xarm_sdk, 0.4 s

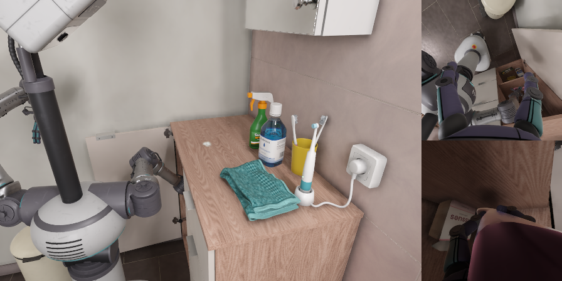R 414 -348 506, 56 -39 -73, 38 91 -19, 13, tips 0 -11 95, 8 12 95, -8 16 97. L 262 170 922, 0 0 -100, 94 -34 0, 83, tips 0 50 96, 8 -49 97, -8 -49 97. Camera -618 -322 1290, 90 -8 -43, -10 -100 -1
right.set_servo_cartesian([413.7, -348.2, 506.0, -165.6, 41.0, 166.7])
right.set_gripper_position(132)
right.move_thumb(0.0, -10.6, 94.6)
right.move_index(7.6, 11.6, 95.1)
right.move_middle(-7.6, 15.6, 96.8)
left.set_servo_cartesian([262.1, 170.3, 922.1, 179.8, 0.1, 69.8])
left.set_gripper_position(850)
left.move_thumb(0.0, 50.0, 96.0)
left.move_index(7.6, -49.3, 96.7)
left.move_middle(-7.6, -49.3, 96.7)

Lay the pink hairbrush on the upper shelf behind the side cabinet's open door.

right.set_servo_cartesian([413.9, -348.0, 474.8, -169.2, 38.1, 163.9])
right.set_gripper_position(2)
right.move_thumb(0.0, 16.7, 76.2)
right.move_index(7.6, 2.7, 91.8)
right.move_middle(-7.6, -20.2, 68.9)
